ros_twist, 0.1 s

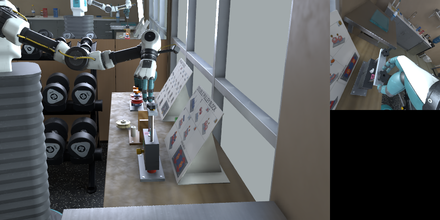R 498 -574 272, 0 0 -100, -50 -86 0, 47, tips 15 16 124, 24 79 125, 6 77 125, -10 41 61, -21 40 55. Base. Camera 14 -1905 661, 36 88 -30, 93 -37 2

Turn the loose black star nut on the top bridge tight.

twist: {linear: {x: 0.000, y: 0.000, z: 0.000}, angular: {x: 0.00, y: 0.00, z: 1.15}}
gripper: {position: 0.047}
thumb: {thumb_x: 0.000, thumb_y: 0.000, thumb_z: 0.000}
index: {index_x: 0.000, index_y: 0.000, index_z: 0.000}
middle: {middle_x: 0.000, middle_y: 0.000, middle_z: 0.000}
ring: {ring_x: 0.001, ring_y: 0.001, ring_z: 0.011}
little: {little_x: 0.000, little_y: 0.000, little_z: 0.000}
cmd_vel: {linear: {x: 0.000, y: 0.000}, angular: {z: 0.00}}
